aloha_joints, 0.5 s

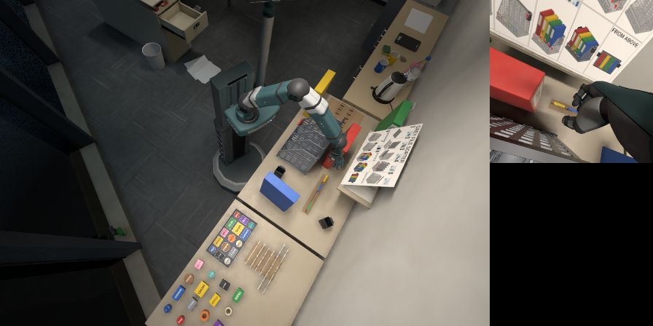R joints -26 36 96 32 25, 547 270 1057, -39 9 -92, 92 8 -38, 14, tips 16 43 123, 23 71 99, 4 73 105. Torso joints 768. Base. Camera 655 -474 2286, -28 23 -93, 57 82 3
[-0.456, 0.633, 1.683, 0.553, 0.431, 0.14, 0.016, 0.043, 0.123, 0.023, 0.071, 0.099, 0.004, 0.073, 0.105, 0.768, 0.000, 0.000, 0.000]

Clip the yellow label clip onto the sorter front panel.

[-0.408, 0.930, 1.530, 0.534, 0.202, 0.14, 0.016, 0.043, 0.123, 0.023, 0.071, 0.099, 0.005, 0.073, 0.105, 0.768, 0.000, 0.000, 0.001]
